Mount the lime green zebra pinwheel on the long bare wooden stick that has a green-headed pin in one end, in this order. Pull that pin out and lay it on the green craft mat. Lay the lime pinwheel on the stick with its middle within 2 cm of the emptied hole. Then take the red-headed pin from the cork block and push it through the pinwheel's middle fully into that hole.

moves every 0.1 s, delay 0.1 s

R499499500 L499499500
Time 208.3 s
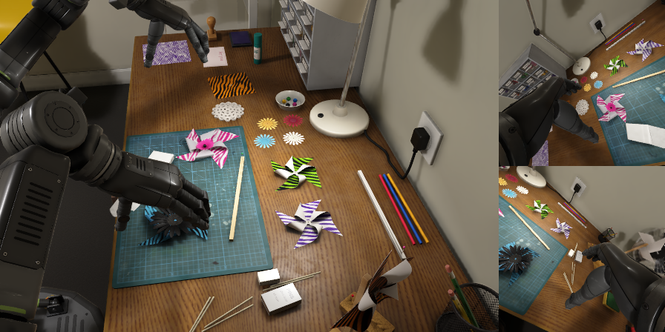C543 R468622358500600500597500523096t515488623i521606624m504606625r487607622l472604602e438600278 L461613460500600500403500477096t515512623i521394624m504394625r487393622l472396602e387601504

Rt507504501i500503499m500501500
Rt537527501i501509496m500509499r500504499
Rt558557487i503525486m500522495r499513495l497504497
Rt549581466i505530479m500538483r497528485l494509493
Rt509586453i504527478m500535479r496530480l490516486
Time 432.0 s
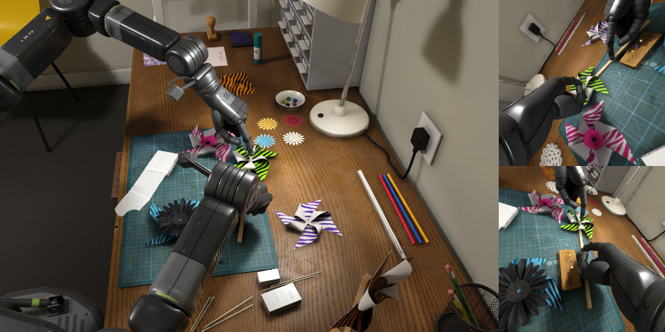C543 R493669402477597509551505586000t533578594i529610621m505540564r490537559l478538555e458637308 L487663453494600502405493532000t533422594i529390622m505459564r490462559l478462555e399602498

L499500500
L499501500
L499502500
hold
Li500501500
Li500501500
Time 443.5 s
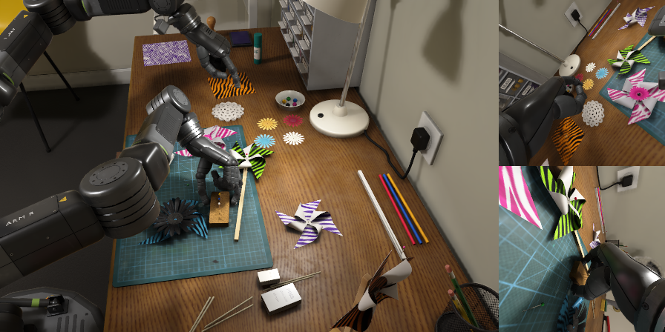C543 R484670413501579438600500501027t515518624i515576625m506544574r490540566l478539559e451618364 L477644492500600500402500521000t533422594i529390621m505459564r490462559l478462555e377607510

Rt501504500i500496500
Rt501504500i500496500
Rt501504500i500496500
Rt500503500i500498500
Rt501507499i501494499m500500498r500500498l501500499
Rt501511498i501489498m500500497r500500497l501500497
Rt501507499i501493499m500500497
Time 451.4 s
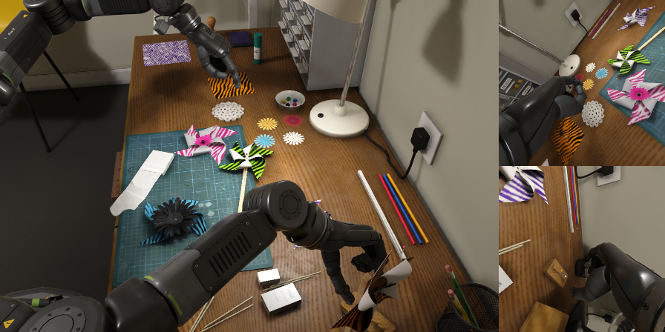C543 R547652351539579453577500564038t515510624i515583626m506543574r491540566l478539560e455611301 L477644492500600500402500521000t533422594i529390621m505459564r490462559l478462555e377607510

hold
hold
R499499499
hold
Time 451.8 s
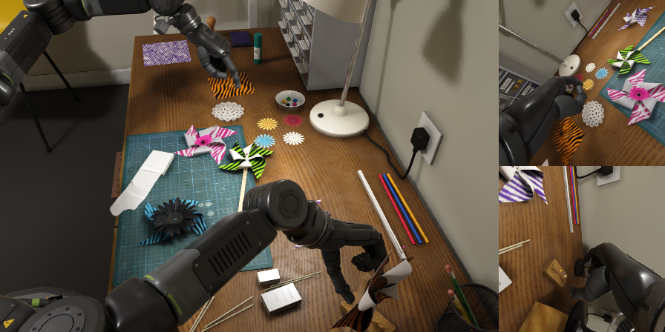C543 R547652351539579453577500564038t515510624i515583626m506543574r491540566l478539560e455611301 L477644492500600500402500521000t533422594i529390621m505459564r490462559l478462555e377607510

hold
hold
hold
hold
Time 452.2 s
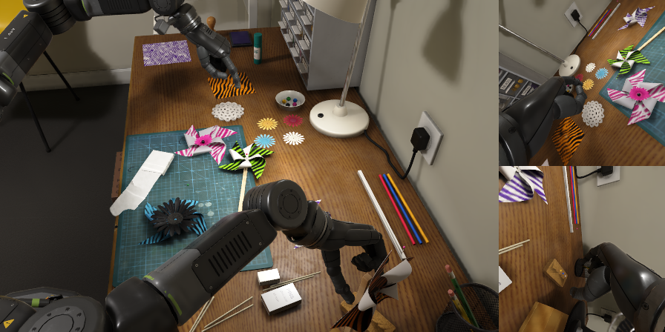C543 R547652351540579453577500564038t515510624i515583626m506543574r491540566l478539560e455611301 L477644492500600500402500521000t533422594i529390621m505459564r490462559l478462555e377607510

done
